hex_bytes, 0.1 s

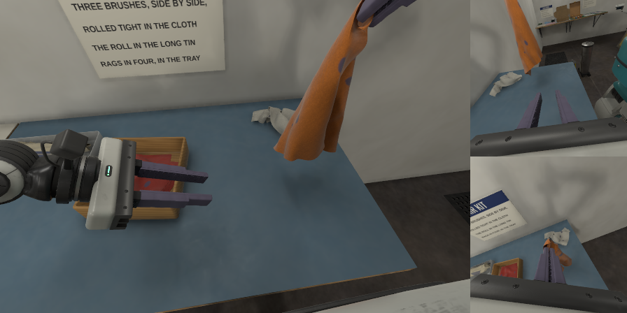R 171 80 303, -9 74 66, 91 34 -25, 3. L -61 332 203, 82 52 23, 23 6 -97, 36. Base. Head -10 50. Camera 519, 0 77 64, 100 0 0

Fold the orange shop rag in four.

800800800800800800F7F800800800800800800B7F800800800800800
